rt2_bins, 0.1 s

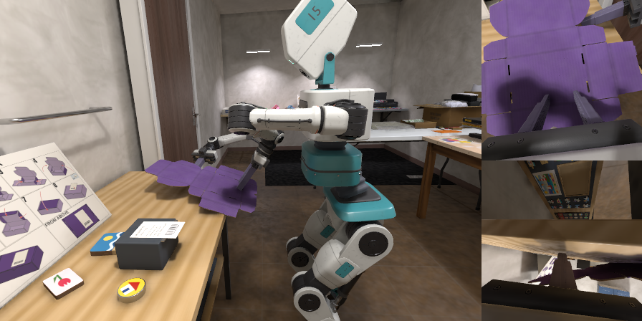R 648 -153 820, 28 88 -38, -95 30 0, 0. L 398 -37 807, 57 0 -82, 0 -100 0, 61. Base. Camera 295 1005 1206, 9 -96 -27, -100 -8 -4

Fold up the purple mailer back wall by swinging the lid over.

0 128 143 128 129 127 133 255 128 128 128 128 128 128 134 128 128 128
